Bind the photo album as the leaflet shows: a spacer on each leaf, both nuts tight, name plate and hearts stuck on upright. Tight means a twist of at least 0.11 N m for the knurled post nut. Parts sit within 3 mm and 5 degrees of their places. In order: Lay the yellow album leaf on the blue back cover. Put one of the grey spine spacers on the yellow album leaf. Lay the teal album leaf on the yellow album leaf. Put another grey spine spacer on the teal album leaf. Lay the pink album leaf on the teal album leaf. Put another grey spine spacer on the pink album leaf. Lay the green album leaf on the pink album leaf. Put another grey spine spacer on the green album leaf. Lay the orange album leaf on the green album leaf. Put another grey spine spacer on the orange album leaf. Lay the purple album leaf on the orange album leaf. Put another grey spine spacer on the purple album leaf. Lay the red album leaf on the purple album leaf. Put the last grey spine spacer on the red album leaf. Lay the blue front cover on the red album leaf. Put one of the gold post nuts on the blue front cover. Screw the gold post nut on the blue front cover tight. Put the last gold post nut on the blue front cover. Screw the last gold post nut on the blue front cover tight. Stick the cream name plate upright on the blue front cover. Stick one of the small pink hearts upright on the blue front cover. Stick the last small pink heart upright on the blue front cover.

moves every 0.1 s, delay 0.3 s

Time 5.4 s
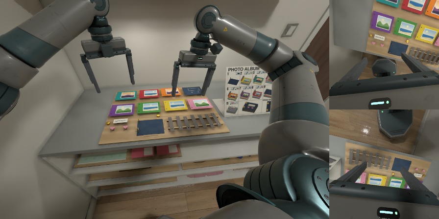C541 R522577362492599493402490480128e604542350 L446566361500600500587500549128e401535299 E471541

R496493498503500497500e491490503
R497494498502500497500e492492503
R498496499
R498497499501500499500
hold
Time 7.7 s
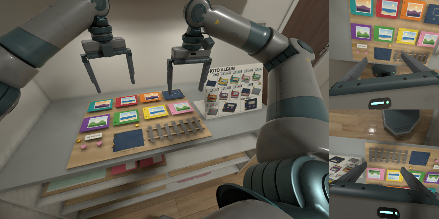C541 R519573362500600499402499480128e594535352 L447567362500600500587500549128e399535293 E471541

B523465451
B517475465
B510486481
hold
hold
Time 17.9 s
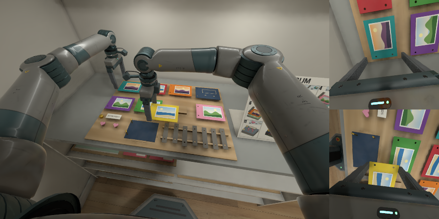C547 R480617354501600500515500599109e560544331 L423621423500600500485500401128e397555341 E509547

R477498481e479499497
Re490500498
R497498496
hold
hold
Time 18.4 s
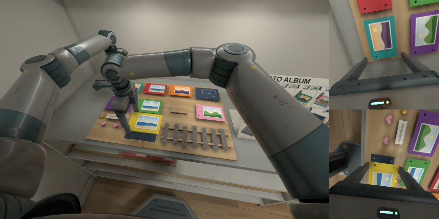C547 R458616337501600500515500599109e542543330 L423621423500600500485500401128e398555341 E509547

hold
R495503498
R491507498
R491509498500500499500
R494510499
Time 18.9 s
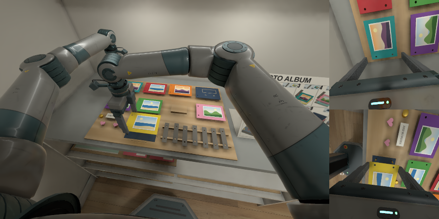C547 R457615336500600500515500599109e541541330 L423620423500600500485500401128e398555341 E509547

R498510499
R500511499
R501514498
R500518498
R500521498
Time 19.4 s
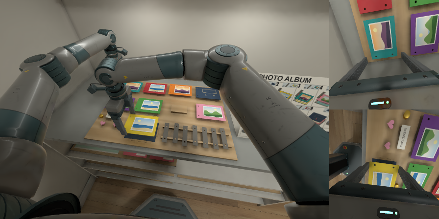C547 R454619336501600500515500599109e538544329 L423620423500600500485500401128e398555341 E509547

R501521499
R501517499
R501512499
hold
hold
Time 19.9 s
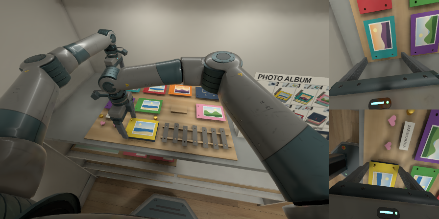C547 R454627336501600500515500599109e537548330 L423620423500600500485500401128e398555341 E509547

hold
R501500499
hold
hold
R501500499499500500519
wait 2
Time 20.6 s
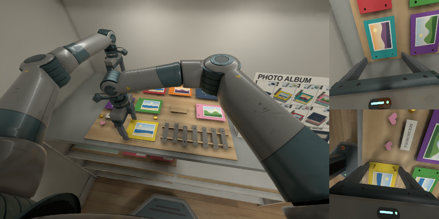C547 R454630336501600500515500599109e537550330 L423620423500600500485500401128e398555341 E509547

hold
R501492499
R501482499
R507471498
R518462496
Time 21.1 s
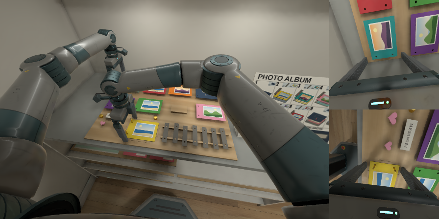C547 R454630336501600499515501599128e537550330 L423620423500600500485500401128e398555341 E509547

R535464493
R553475491
R565488489500500501500
R572498488
R572504488
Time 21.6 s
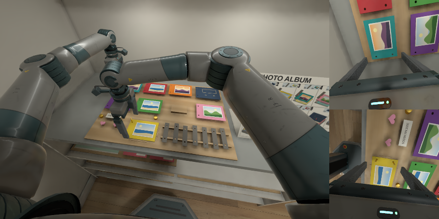C547 R458620335501600499515501599128e543544330 L423620423500600500485500401128e398555341 E509547

R570507488
R560508489
R548506491
R532504494
R518502496
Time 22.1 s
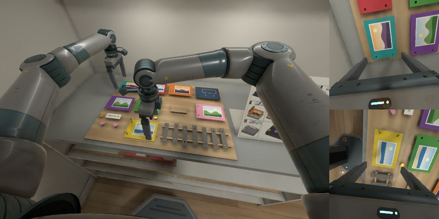C547 R485618331500600500515500599128e570542330 L423620423500600500485500401128e397555341 E509547

hold
R503500498500500500500
hold
hold
hold
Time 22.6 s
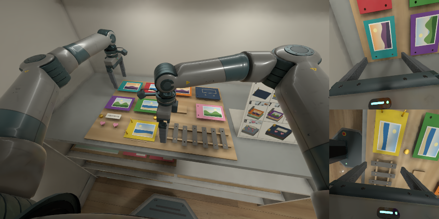C547 R497620329500600500515500599128e582543328 L423620423500600500485500401128e397555341 E509547

R501507498
R500515498
R500521498
R500520499
R501514499
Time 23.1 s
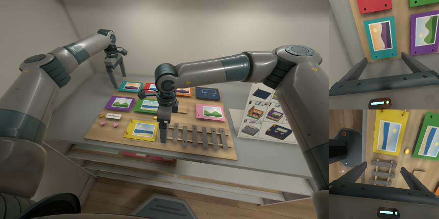C547 R498620329500600500515500599128e582543328 L423620423500600500485500401128e397555341 E509547

R501508499
hold
hold
hold
R500499499500500500475
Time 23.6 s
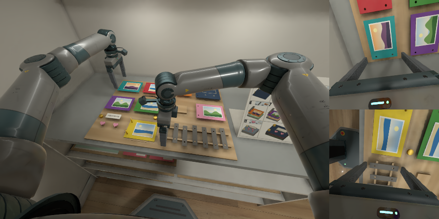C547 R497627329500600499515501599128e582548329 L423620423500600500485500401128e397555341 E509547

hold
hold
hold
hold
R501499499501500500491
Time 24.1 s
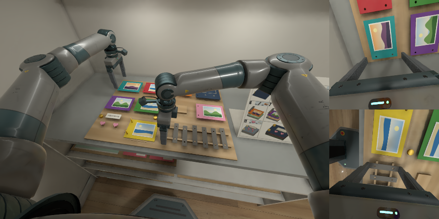C547 R497628329500600499515501599109e582548329 L423620423500600500485500401128e397555341 E509547

hold
hold
hold
R499489499
R495479500
R477471503
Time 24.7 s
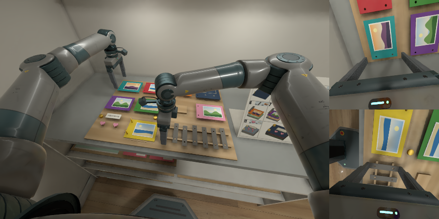C547 R497628329500600500515500599109e582548329 L423620423500600500485500401128e397555341 E509547

R457471506
R438476509
R427483511
R423489511
R426492511
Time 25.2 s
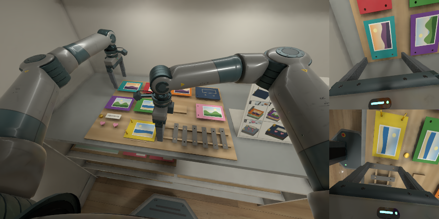C547 R493622330500600500515500599109e576544330 L422620423500600500485500401128e397555341 E509547

R438494509
R453496507
R472497504
hold
hold
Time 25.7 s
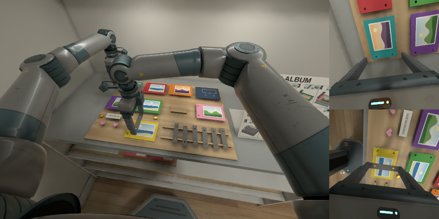C547 R463616335501600499515501599109e548542331 L423620423500600500485500401128e398555341 E509547

R499499499
hold
hold
R495503499 L501507498e504502501
R491507500500501500500 L503515498
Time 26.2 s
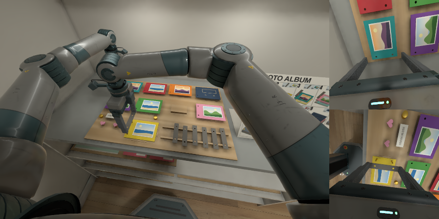C547 R456615336500600500515500599109e541542330 L423620423500600500485500401128e398555341 E509547

R490509500 L503520498
R493510500 L502519498
R497510499 L501513498
R500511499 L501507498500500500475
R501514499
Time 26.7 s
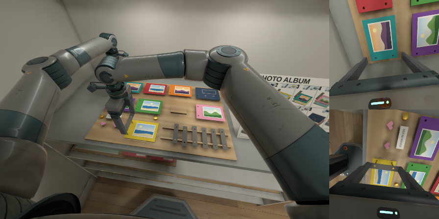C547 R453618336500600500515500599109e538545330 L423625423500600500485500401128e398557341 E509547

R501517499
R501520499
R501520499
R501517499 L501499499500500501491
R500512499
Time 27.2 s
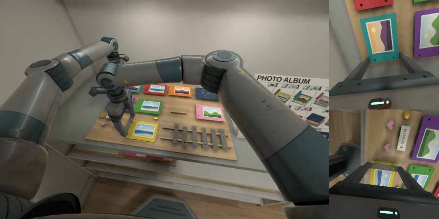C547 R452624336500600500516500599109e537548330 L423629423500600500485500401110e398559341 E509547

hold
hold
R501500499
hold
hold
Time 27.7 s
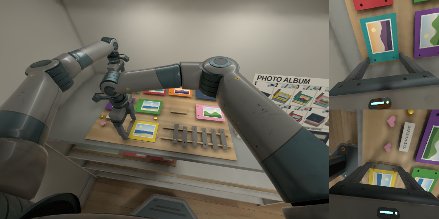C547 R452630336500600500516500599109e537552330 L423629423500600500485500401110e398559341 E509547

R501499499500500500519
hold
hold
hold
R501494499 L501494497
R501483499 L501484496
